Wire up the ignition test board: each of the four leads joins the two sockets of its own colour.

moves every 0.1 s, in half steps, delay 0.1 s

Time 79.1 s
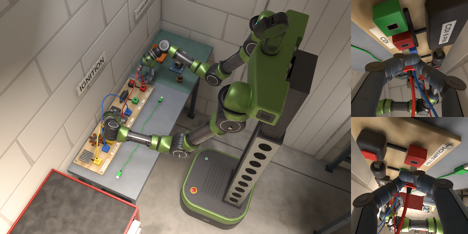C557 R474891563477573436597523493000t500487645i512494641m488515646e579860554 L447891498530573562426476563001t500513645i512505640m488485647e529859438

R505514504499504502500 L499512496
R504516501 L501514498
R502512494 L503512503
R499510489 L508508509
R498510485 L511510512
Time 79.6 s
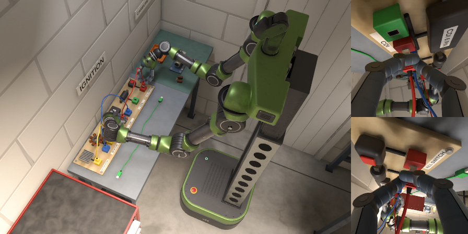C557 R474893563476573436597524491000t500487645i512494641m488515646e580861554 L447893498530573562427477564001t500513645i512505640m488485647e528859438

R500510487 L510508509
R500508492 L505508504
R501510496 L504510501
R502512499t500516493i500498499m500475488 L502512501
R502512499t500520491i500495497m500472486 L502512501t500484493i500502499m500524488
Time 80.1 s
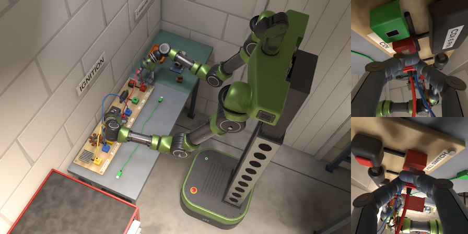C557 R474895562476573436597524491000t500487645i512494641m488515646e580861553 L448895500530573562427476564001t500513645i512505640m488485646e529859439

Rt500523488i500493495m500470484 Lt500480491i500505497m500527486
Rt500526486i500491494m500467482 Lt500477488i500508495m500529484
Rt500529483i500489492m500465479 Lt500473485i500509494m500531482
Rt500530482i500488492m500464478 Lt500471483i500511493m500534480
Lt500470482i500512492m500535479
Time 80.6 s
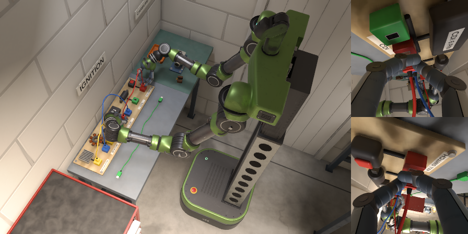C557 R474896562475573436597525491000t500488644i512492639m488515646e580861553 L448895500530572562427476564000t500512644i512507639m488485646e529859439

hold
hold
R502502499500500500500t500520490i500493495m500474488 L502500499t500480490i500507495m500525488
R502500499t500505498i500498499m500493498 L502498499t500495498i500502499m500506498
Rt500499500i500501500m500501500 Lt500501500i500499500m500499500
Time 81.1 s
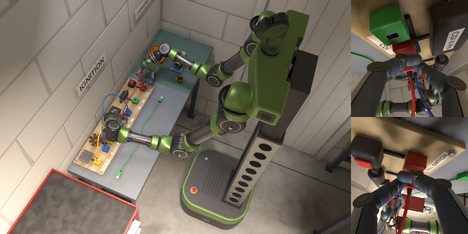C557 R474895562475573436596525491000t500488644i512492639m488515646e580861553 L448895500531573562427476564000t500512644i512508639m488485646e529859439

R502500499t500498500i500502500m500502500 Lt500502500i500498500m500498500
Rt500497500i500504500m500503500 Lt500503500i500496500m500498500
R502498499502500501500t500495500i500509502m500504500 L502496501499500502500t500505500i500491502m500496500
R501488496512502495500t500495501i500520505m500506500 L504486501489498507500t500505501i500480505m500495500
R502476494524504490500t500496501i500521506m500503500 L506476502478494512500t500504501i500479506
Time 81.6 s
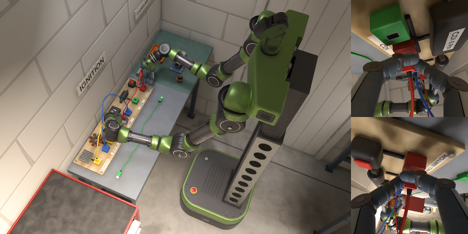C557 R474896562476573436597524491008t500483644i512497640m488520647e580861553 L448895500530573561427477564008t500517644i512502640m488481647e529859439

R500466492532506485500t500497501i500518505m500499500 L508468502468492515500t500503501i500483505m500499500
R502464492534506485500i500511503 L507466504466490517500i500489503m500502500
R501474496526506489500 L505474504475492513500
Ri500503501
Rt500499500 L502494501
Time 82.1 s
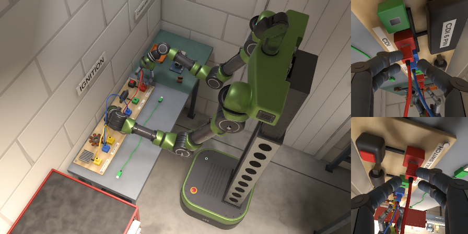C557 R474891561480586452598518492022t500480645i512518646m488520647e579862550 L448890500520586548425482564023t500520645i512482646m488480647e533861441

hold
R502498499i500501500 L502498499498500499500
L502498499
hold
hold
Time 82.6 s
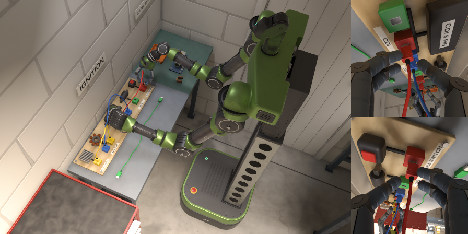C557 R474890561480587454598518491024t500479645i512520647m488520647e579862549 L448890500519587546425483564023t500520645i512481646m488480647e533861441

hold
hold
hold
Rt500505500i500495500m500494500 L502500499t500496500i500504500m500505500
R501502498500498500500 L502502499
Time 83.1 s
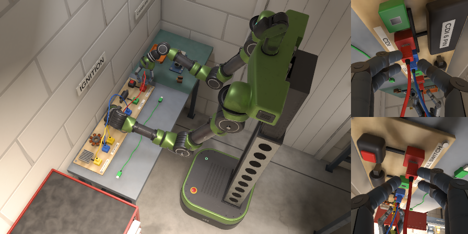C557 R474890561480587454598518491024t500479645i512520647m488520647e579862549 L448890500519587546425483564023t500520645i512481646m488480647e533861441

Ri500495500m500494500 Lt500496500m500505500
Rt500505500i500495500m500494500 Lt500496500i500504500m500505500
Rt500505500i500495500m500495500 L502500501502498501500t500496500i500504500m500505500
Ri500495500 Lt500496500m500505500
Rt500504499i500497499m500496499 L502498499t500496501i500504501
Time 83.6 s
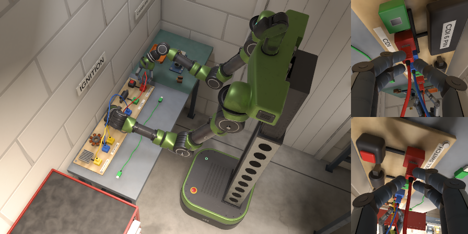C557 R474891561481587454598517492008t500487645i512512647m488511647e579862550 L448891500519587546425482564010t500514645i512487646m488488647e533861441

Rt500513494i500489496m500488495 L502498499500500500500t500496499i500502500m500503499
R504504499t500522488i500483492m500481491 L504504499t500485493i500511496m500512495
R504510499t500519490i500485493m500483492 L504512499t500499500i500502500m500501500
R507516498t500510495i500494497m500489495 L507518498i500500501m500499501
R509522497t500504499i500500501m500494498 L507522498t500505503m500498501
